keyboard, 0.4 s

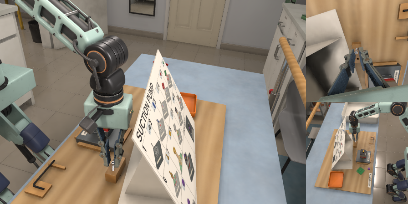R -76 479 467, 1 100 1, -99 1 12, 14. Base. Camera 569, 3 54 84, 100 -6 0

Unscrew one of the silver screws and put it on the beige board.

> a2 r18 w4 e1
